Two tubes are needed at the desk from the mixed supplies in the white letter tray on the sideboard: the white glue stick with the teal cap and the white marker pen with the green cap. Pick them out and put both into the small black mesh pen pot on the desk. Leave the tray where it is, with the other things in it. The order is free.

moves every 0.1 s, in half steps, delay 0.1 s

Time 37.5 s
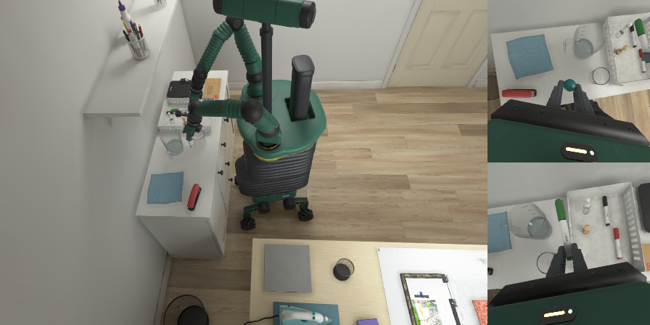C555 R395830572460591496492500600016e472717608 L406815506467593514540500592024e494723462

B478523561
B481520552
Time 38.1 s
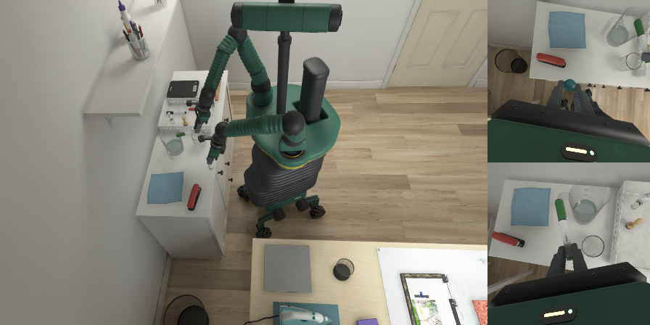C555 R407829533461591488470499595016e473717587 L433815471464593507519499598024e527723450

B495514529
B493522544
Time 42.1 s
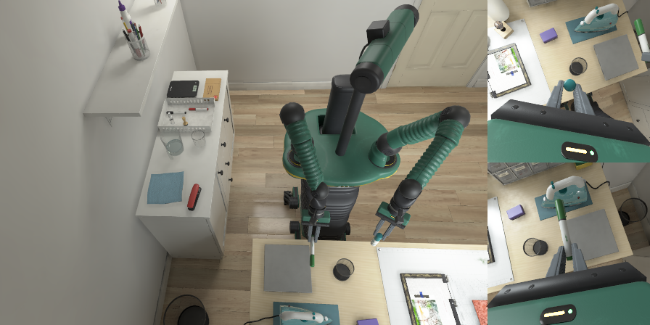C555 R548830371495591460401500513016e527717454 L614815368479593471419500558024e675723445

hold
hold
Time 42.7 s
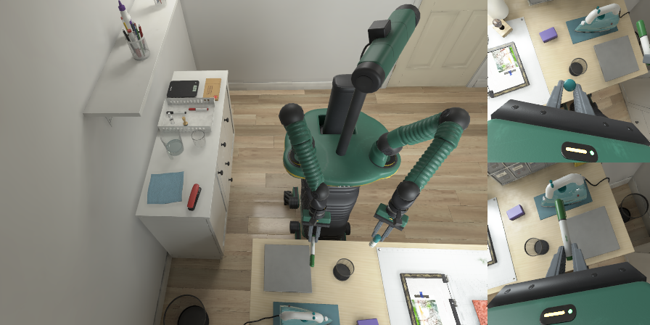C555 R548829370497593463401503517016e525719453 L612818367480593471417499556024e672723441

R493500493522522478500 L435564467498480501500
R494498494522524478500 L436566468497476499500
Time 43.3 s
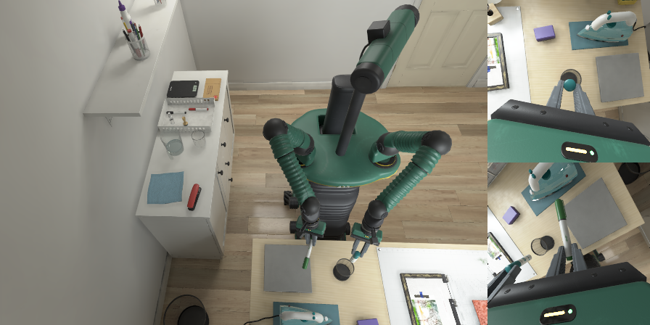C555 R546830368510598482410517540016e510728444 L594837357486594468408499538024e651730420

R501496502506506494500 L484516494497492499500
hold
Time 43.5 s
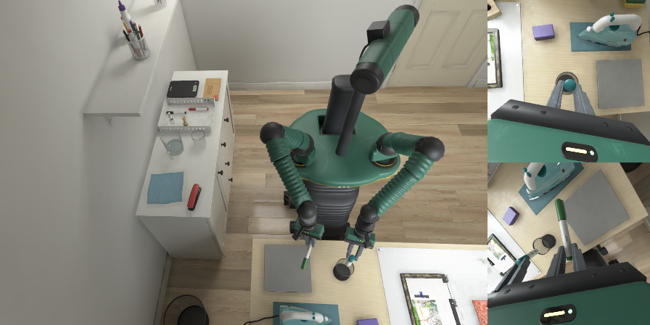C555 R546830367515598487414520546016e508730442 L589843354489593466405500531024e646732417

L502496503
hold
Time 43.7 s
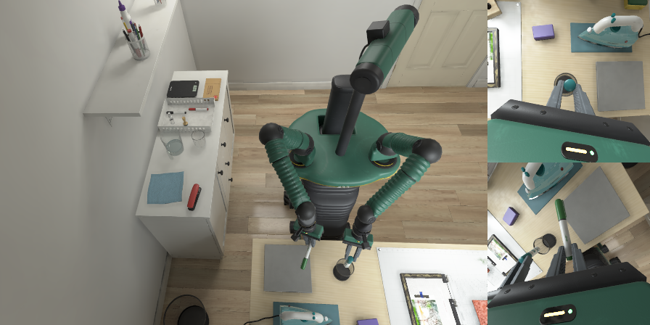C555 R546830367516598488414520547016e507731442 L588844354490593465405500530024e644732416

hold
hold
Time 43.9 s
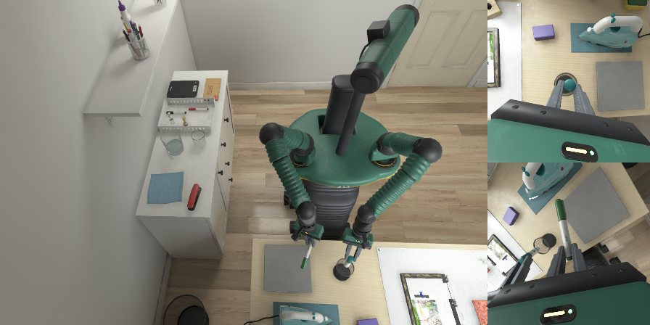C555 R546830367516598488414520547016e507731442 L588844354489593465405500530024e644732416

hold
R503496501 L504496499
hold
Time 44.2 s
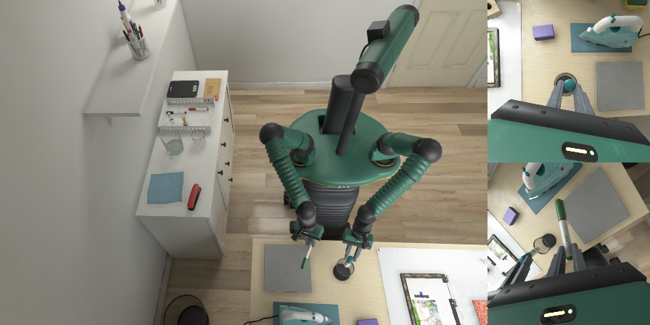C555 R546830367516598488414520547016e507731442 L588844354489593465405500530024e644732416

hold
hold
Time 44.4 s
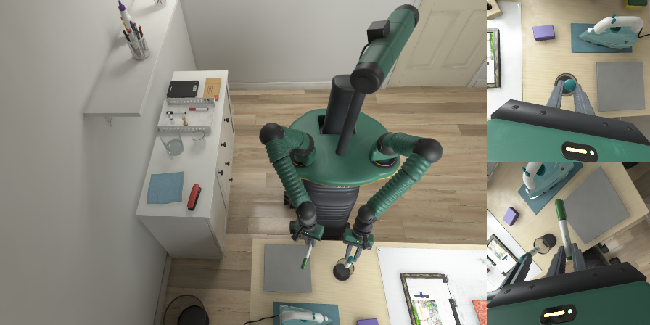C555 R546830367516598488414520547016e507731442 L588844354489593465405500530024e645733416

R504496502505506497500 L498516494
R504496499511514491500e482522483 L497538488
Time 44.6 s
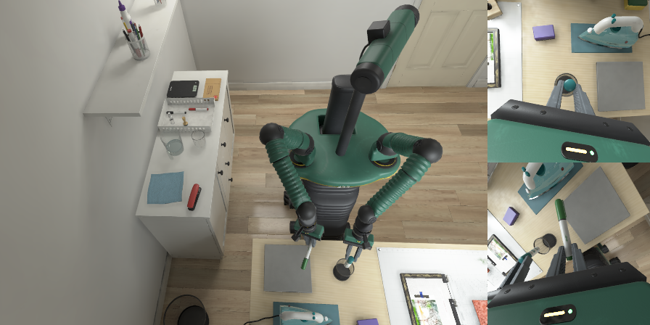C555 R546830367516598488414520547016e507731442 L588844354489593465405500530024e645733416

R502496496516518484500e465540476 L497560488501500502500
R500498493518520481500e453552473 L496572491
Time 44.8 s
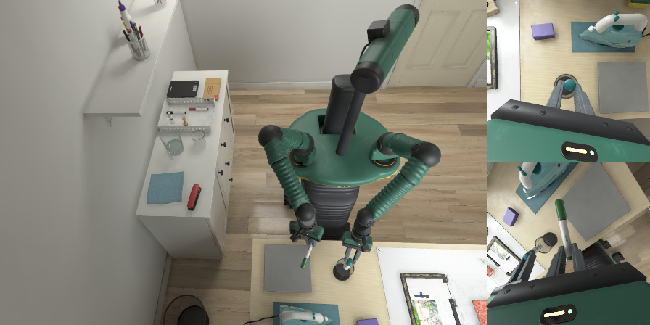C555 R547829367520598491418521553016e506732440 L588849352489593466405500530024e644735413

R498498494522522478500e451562473 L501580497500500500500
R499496496522524478500e452566474 L501580502
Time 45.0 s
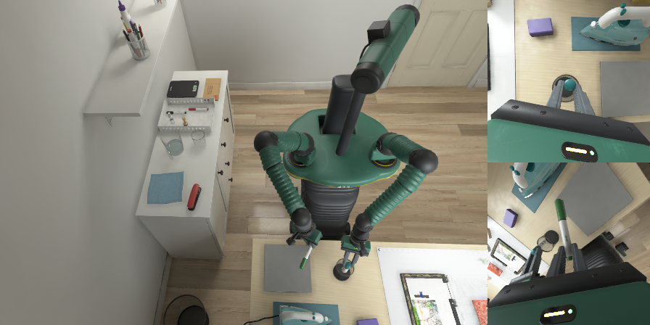C555 R546829366526596497424523561016e501737438 L587858351489594466405500530024e642739410

R501494497522524478500e456566477 L502568503
R502494496520522480500e465560480 L502554503
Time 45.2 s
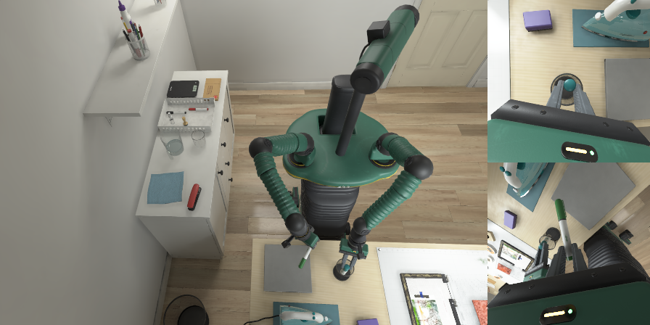C555 R546829365534594501432524569016e496744436 L587866351489594466405500530024e638744406

R503496498518518483500e475550483 L502542503
R504496499511514488500 L502532503
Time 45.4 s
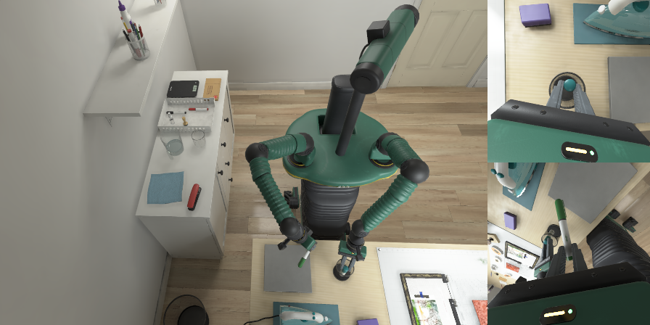C555 R546829365541591505439523576016e492750434 L588872351489594466405500530024e636747404

R503496501506508494500 L501514502
L502502503
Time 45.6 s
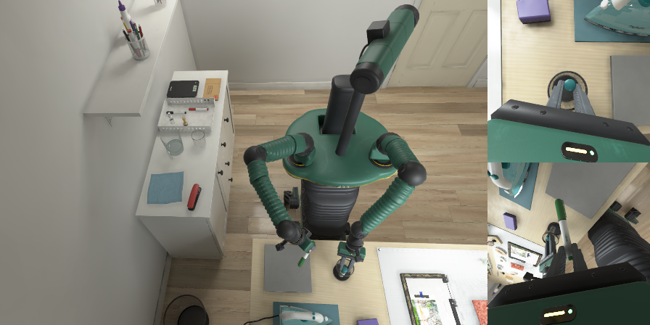C555 R546829364545589507443522579016e490754433 L587875351489594466405500530024e634749403

hold
R504496502
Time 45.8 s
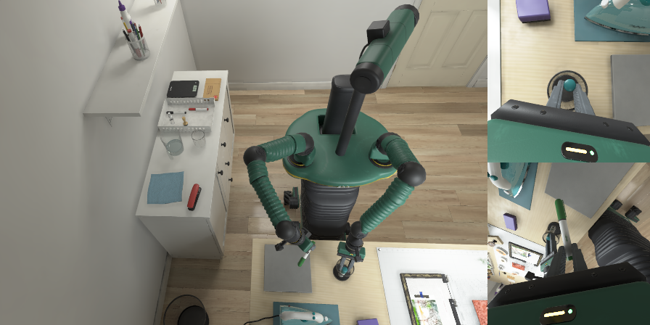C555 R546829364545589507444522580016e490754433 L587875351489593466405500530024e633749403

hold
hold
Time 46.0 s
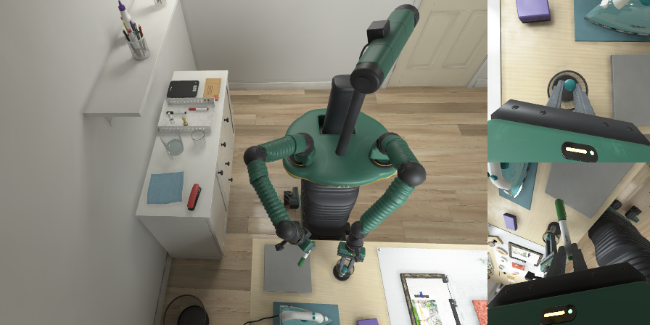C555 R546829364545589507444522580016e490754433 L587875351489593466405500530024e633749403

L501498502500500500510
L501498502500500500508
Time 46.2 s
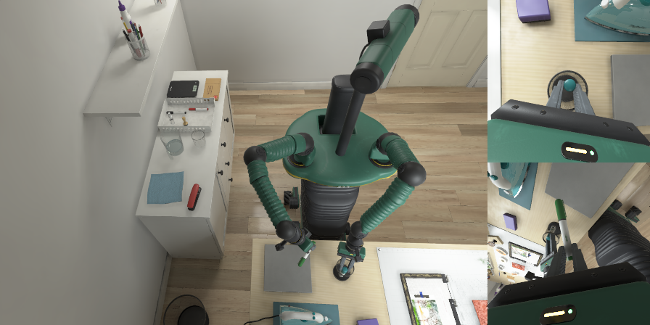C555 R546829364545589507444522580016e490754433 L587875351489593466405500530024e633749403

hold
hold
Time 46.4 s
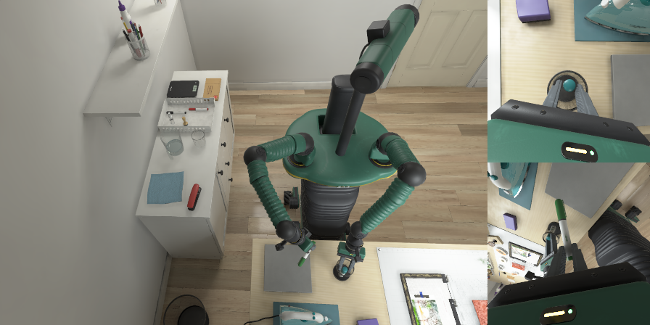C555 R546829364545589507444522580016e490754433 L587875351489594466405500530032e633749403

L504494502
L504478502
R506496501502500499500e498512494 L502460503
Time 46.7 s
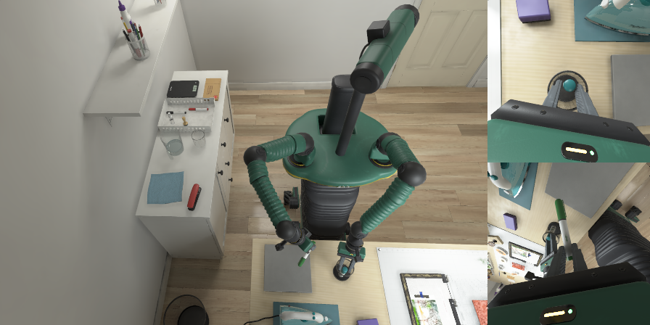C555 R546829364545589507444522580016e490754433 L587875351489594466405500530032e633749403

R526496499504504495500e497524485 L502442503
R550494496509510489500e498536475 L509430503
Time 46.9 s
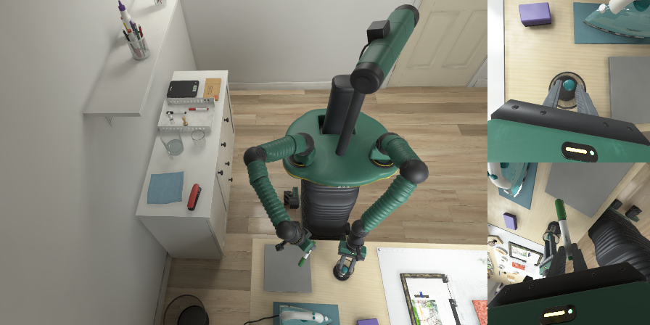C555 R546829364545589507444522580016e490755432 L588871351489593466405500530032e635747404

R574492492515516483500e500550464 L528422503
R590494488519520478500e504558459 L549424506
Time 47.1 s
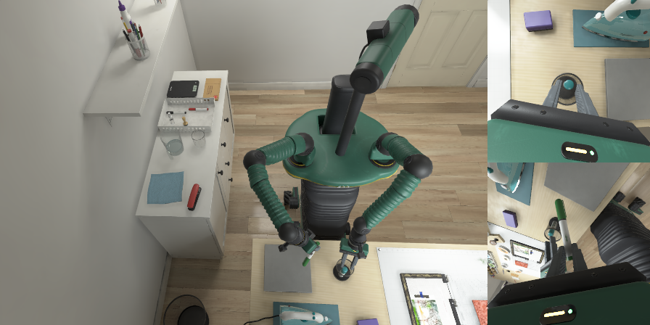C555 R553828363550586509449521583016e490758430 L589862351489593466405500530032e638743407

R599496487521522477500e506568458 L572436510
R598500488521524477500e508564461 L584450514
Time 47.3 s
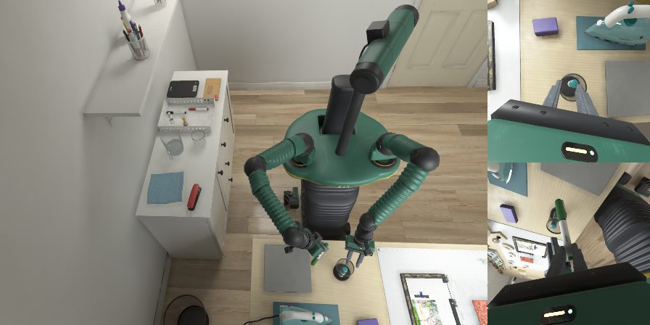C555 R560828362556582511454519587016e490763426 L592857351489593466405500530032e643738411

R593508489521524477500e508570466 L590456512
R587516490521524477500e508564473 L590458512
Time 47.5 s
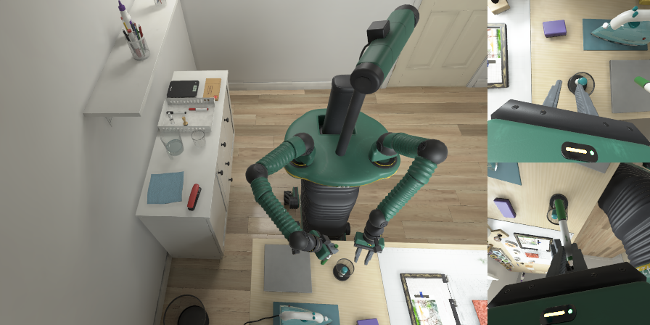C555 R572829360565575512466514593016e491770422 L603850353489593466405500530032e649733416

R579524493521524477500e509566475 L587460512
R570530494520524480500e507572481 L582462511
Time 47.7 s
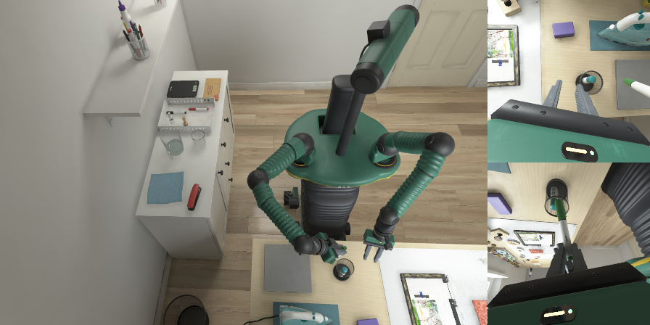C555 R579830359570570513472511595016e492777419 L610847354489593466405500530032e656730421

R554530495518520483500 L569468510
R538522496511516488500 L549476508
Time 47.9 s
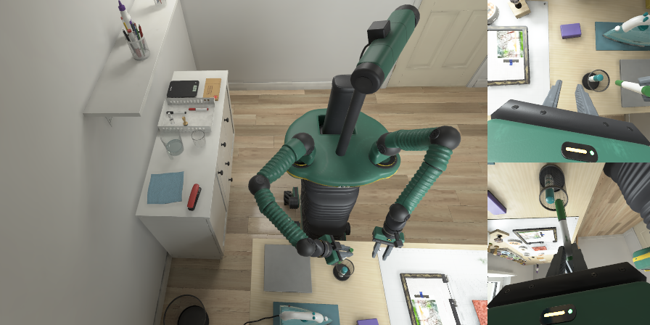C555 R588835358577563512483503598016e493784417 L620842355489593466405500530032e661728426

R519512499506508494500 L525486505
L508494502
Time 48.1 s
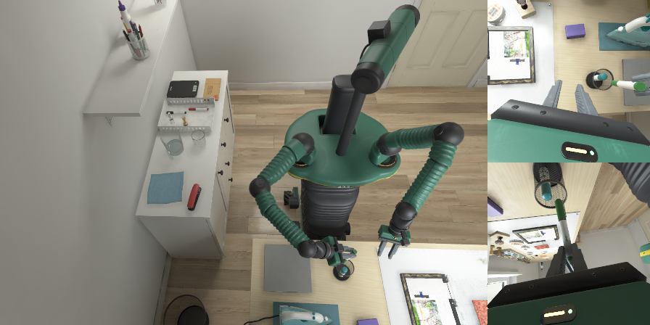C555 R591837358580559510488500599016e493788416 L624840355489593466405500530032e665727429

hold
hold
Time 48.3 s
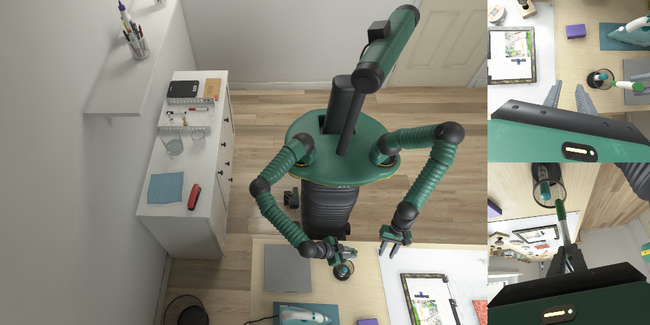C555 R592837358580559510488500599016e493789416 L625840355489593466405500530032e665727429

hold
hold
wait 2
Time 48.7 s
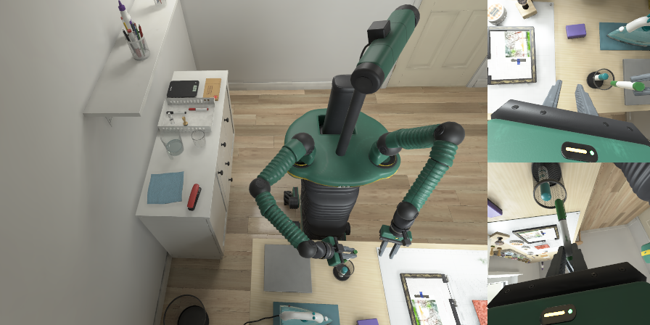C555 R591837358580559510488500599016e493789416 L625840355489593466405500530032e666727429

hold
R501516502500502500500
R501538502
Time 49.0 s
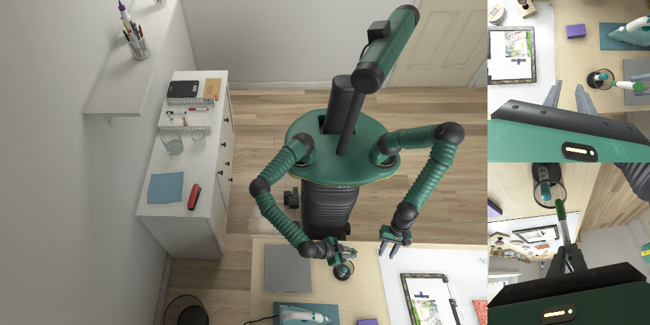C555 R591837358580559510488500599016e493789416 L625840355489593466405500530032e665727429

R502558503499502498500
R501570502
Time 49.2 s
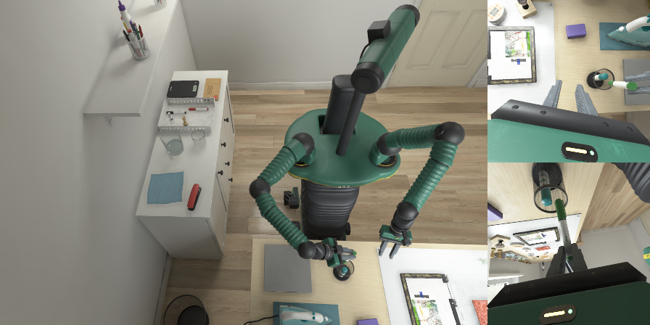C555 R591843358580559509488500599016e493791416 L625840355489593466405500530032e665727429

R501576502
R499576503
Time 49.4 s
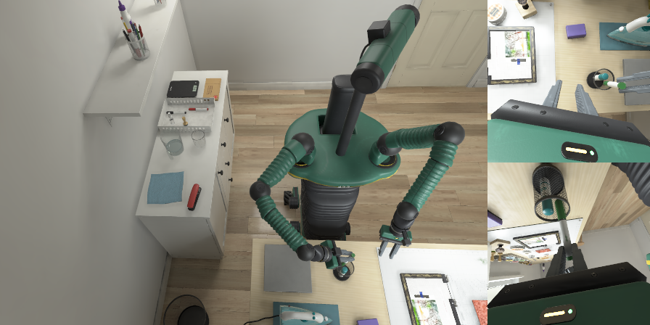C555 R592851358581558509489500599016e493795416 L625840355489593466405500530032e665727429

R499564503
R499552503
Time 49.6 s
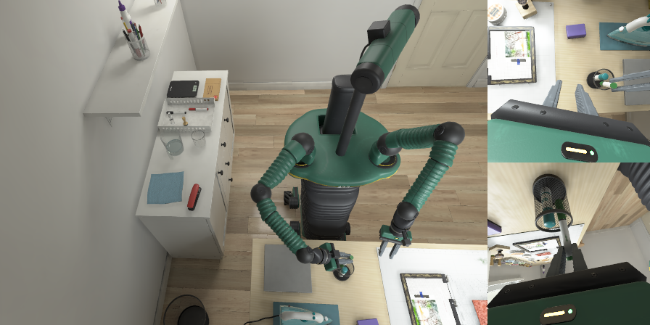C555 R592859358581558509489500599016e494800416 L625840355489593466405500530032e665727429

R501538502
R501530502
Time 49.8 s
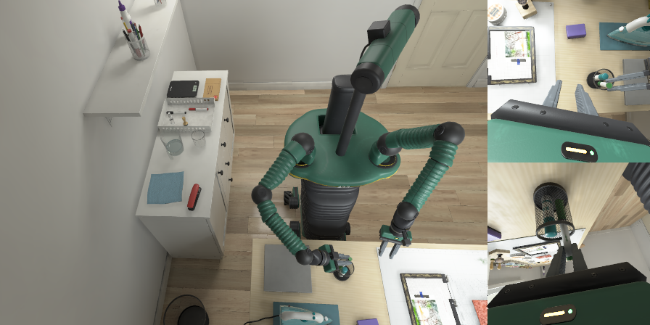C555 R592864358581558509489500599016e495803416 L625840355489593466405500530032e665727429

R501516502
hold
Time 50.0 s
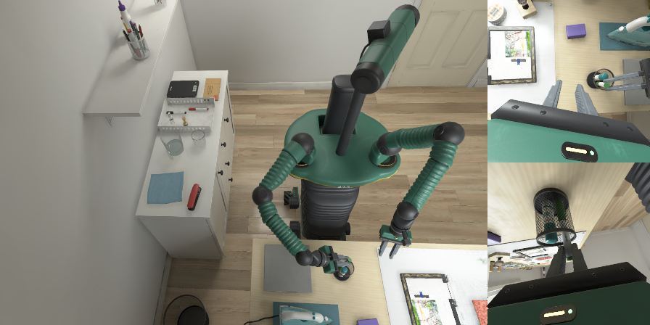C555 R592867358581558509489500599016e496805415 L625840355489593466405500530032e665727429

hold
R499498503500500500518
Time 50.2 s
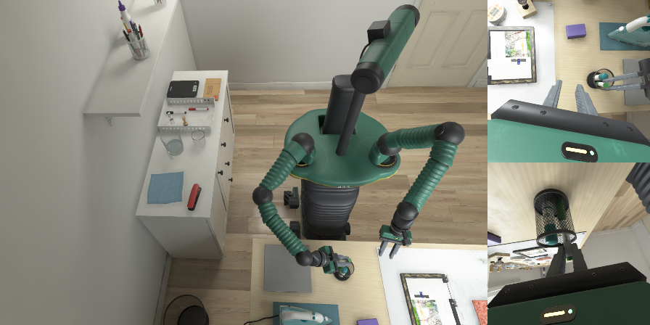C555 R592867358581558509489500599016e496806415 L625840355489593466405500530032e665727429

hold
hold
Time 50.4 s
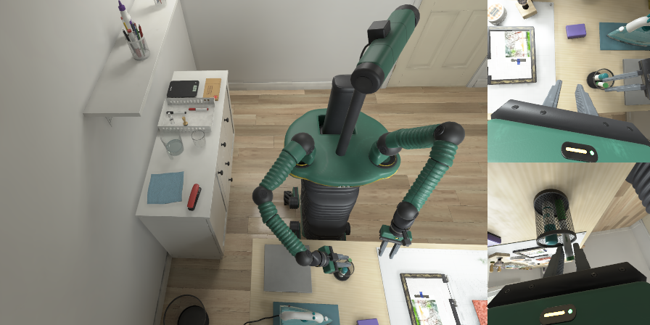C555 R592867358581558509489500599022e496806415 L625840355489593466405500530032e665727429

R501496502
R498494501
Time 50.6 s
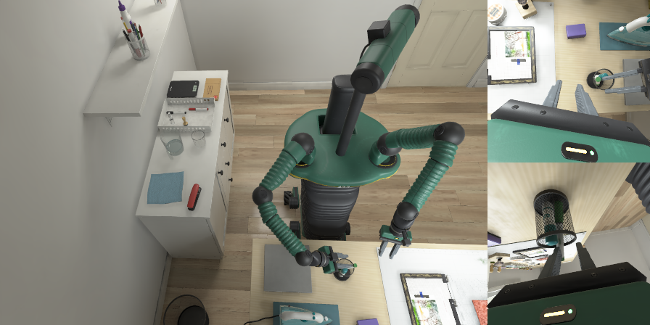C555 R591867358581558509489500599034e496806415 L625840355489594466405500530032e665727429

R487484499
R473470499
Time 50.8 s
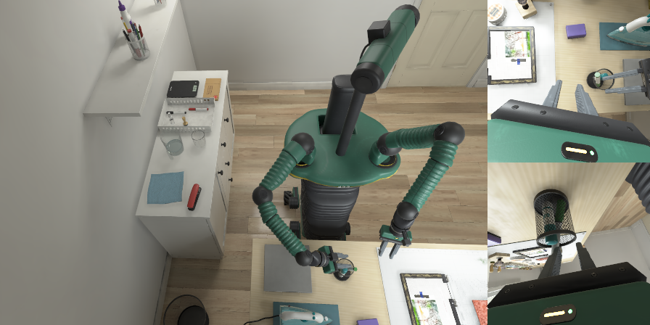C555 R591867358581558509489500599034e496806415 L625840355489593466405500530032e665727429

R460454498
R450442497
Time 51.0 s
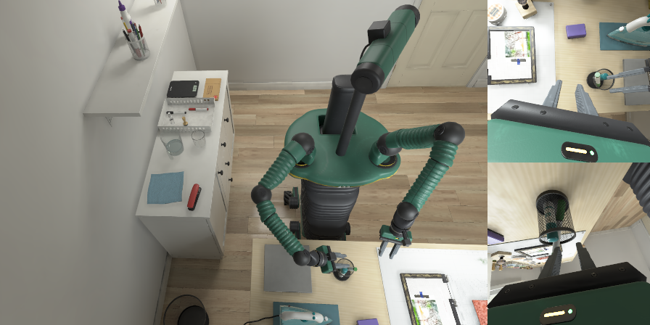C555 R589865357581558509489500599034e494804416 L625840355489594466405500530032e665727429

R450438497
R455438497
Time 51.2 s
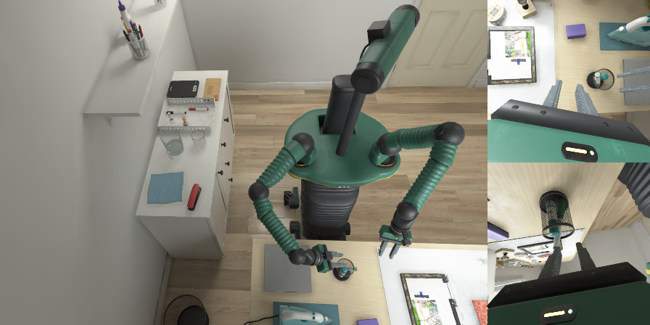C555 R582857357581559508489500599034e492801418 L625840355489593466405500530032e666727429

R465448497
R476460499
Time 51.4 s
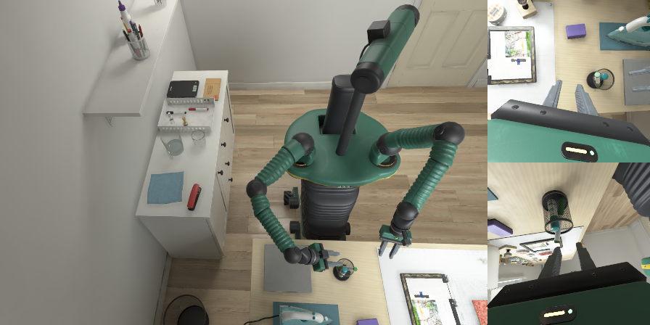C555 R578852356581559508489500599034e490798420 L625840355489593466405500530032e666727429

R488478501
hold
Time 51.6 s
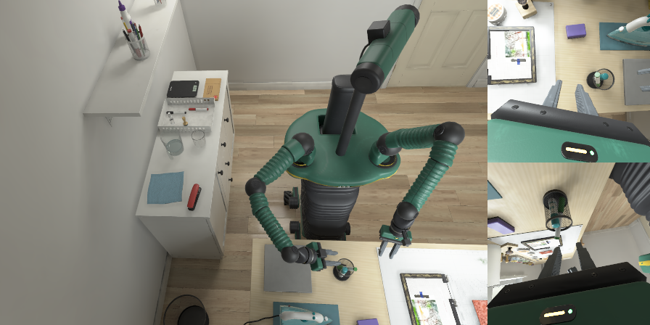C555 R575848356581559509489500599034e489796421 L625840355489593466405500530032e666727429

hold
hold
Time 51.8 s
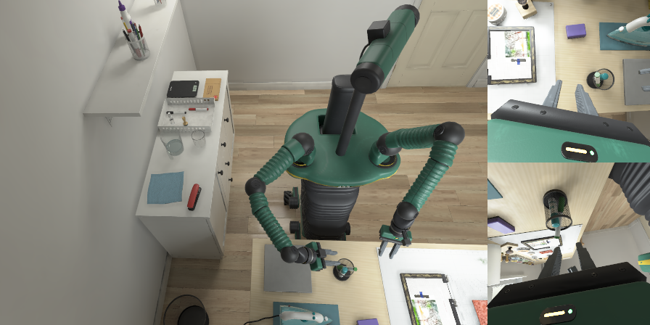C555 R575848356581558509489500599034e489795421 L625840355489593466405500530032e666727429

hold
hold
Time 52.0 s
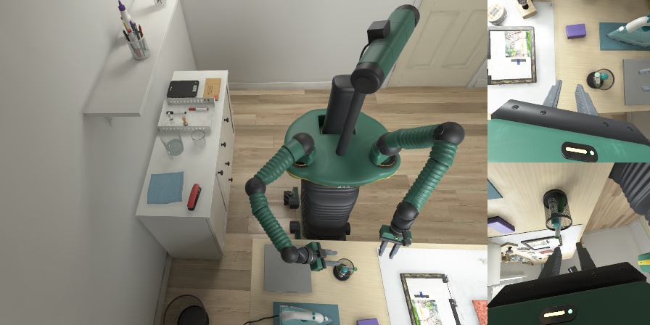C555 R575848356581558509489500599034e489795421 L625840355489594466405500530032e665727429

hold
hold
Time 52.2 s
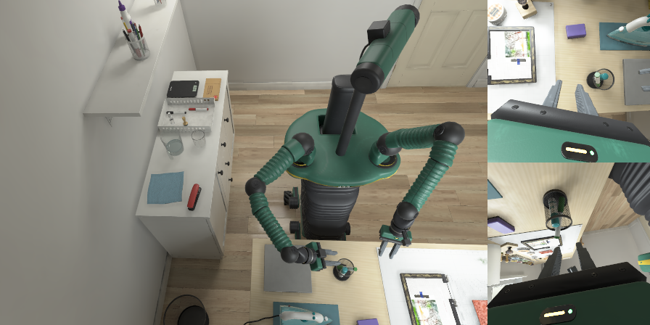C555 R575848356581558509489500599034e489795421 L625840355489593466405500530032e665727429

hold
hold
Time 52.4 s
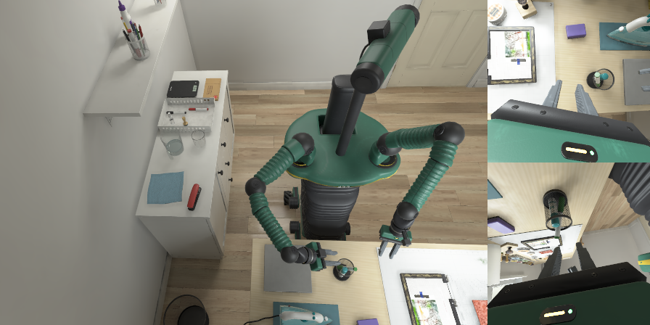C555 R575848356581558509489500599034e489795421 L625840355489593466405500530032e665727429

done
